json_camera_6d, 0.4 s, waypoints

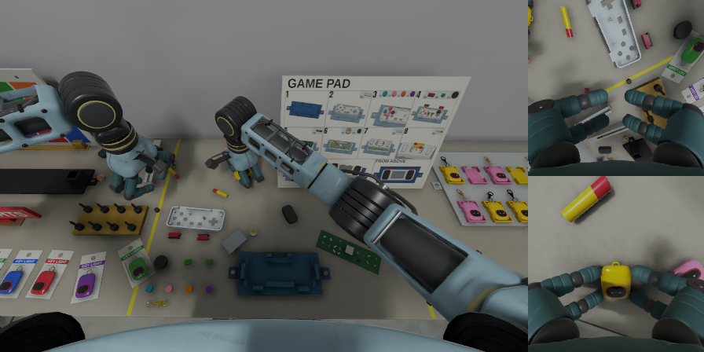R -59 -1 658, -1 55 84, -54 -71 46, 32, tips 18 -24 109, 19 24 109, -19 24 109, -19 -24 109. L -253 15 516, 0 56 83, -49 72 -48, 17, tips 19 17 109, 19 -17 109, -19 -16 110, -19 16 109. Base. Head 0 56. Camera 1319, 0 -56 -83
{"right": {"position": [-0.059, -0.001, 0.658], "rotation": [-0.844, 0.445, -0.300, -0.536, -0.708, 0.460], "gripper": 0.032, "thumb": [0.018, -0.024, 0.109], "index": [0.019, 0.024, 0.109], "middle": [-0.019, 0.024, 0.109], "ring": [-0.019, -0.024, 0.109]}, "left": {"position": [-0.253, 0.015, 0.516], "rotation": [0.870, 0.411, -0.274, -0.494, 0.723, -0.483], "gripper": 0.017, "thumb": [0.019, 0.017, 0.109], "index": [0.019, -0.017, 0.109], "middle": [-0.019, -0.016, 0.110], "ring": [-0.019, 0.016, 0.109]}, "base": [0.000, 0.000, 0.000], "head": [0.001, 0.979]}

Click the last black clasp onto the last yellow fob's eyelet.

{"right": {"position": [-0.060, 0.000, 0.660], "rotation": [-0.844, 0.444, -0.300, -0.536, -0.709, 0.459], "gripper": 0.012, "thumb": [0.018, -0.013, 0.103], "index": [0.019, 0.008, 0.100], "middle": [-0.019, 0.008, 0.100], "ring": [-0.019, -0.009, 0.100]}, "left": {"position": [-0.254, 0.014, 0.517], "rotation": [0.871, 0.416, -0.263, -0.492, 0.722, -0.486], "gripper": 0.017, "thumb": [0.019, 0.017, 0.109], "index": [0.019, -0.016, 0.109], "middle": [-0.019, -0.016, 0.109], "ring": [-0.019, 0.016, 0.110]}, "base": [0.000, 0.000, 0.000], "head": [-0.001, 0.977]}
